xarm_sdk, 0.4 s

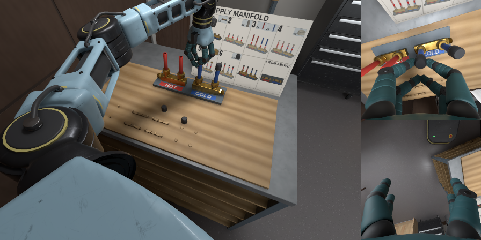R 447 -320 360, 0 0 -100, 0 100 0, 112, tips 19 -66 131, 19 66 131, -19 66 131, -19 -66 131. L 564 396 174, 0 0 -100, 12 -99 0, 16, tips 18 16 131, 19 -17 131, -19 -6 127, -19 5 127. Base. Head 44 53. Camera 108 52 564, 43 42 -80, 69 -72 0
right.set_servo_cartesian([446.9, -320.2, 360.0, -179.9, -0.1, 180.0])
right.set_gripper_position(850)
right.move_thumb(18.6, -65.9, 131.1)
right.move_index(18.6, 65.8, 131.2)
right.move_middle(-18.6, 65.8, 131.2)
right.move_ring(-18.6, -65.8, 131.2)
left.set_servo_cartesian([563.9, 395.9, 174.3, 180.0, 0.0, 6.7])
left.set_gripper_position(125)
left.move_thumb(18.2, 15.5, 130.5)
left.move_index(18.6, -17.1, 130.9)
left.move_middle(-18.6, -5.6, 126.8)
left.move_ring(-18.6, 5.0, 127.1)
base.move(0.0, 0.0, 0.0)
head.move(43.7, 52.8)

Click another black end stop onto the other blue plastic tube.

right.set_servo_cartesian([446.4, -320.7, 360.1, -180.0, -0.1, 180.0])
right.move_thumb(18.6, -65.8, 131.2)
right.move_index(18.6, 65.7, 131.2)
right.move_middle(-18.6, 65.7, 131.2)
right.move_ring(-18.6, -65.7, 131.2)
left.set_servo_cartesian([563.1, 395.3, 160.3, 179.9, 0.0, 6.7])
left.set_gripper_position(12)
left.move_thumb(18.3, -3.4, 122.3)
left.move_index(18.6, 12.2, 115.5)
left.move_middle(-18.6, 10.3, 117.9)
left.move_ring(-18.6, -11.2, 118.0)
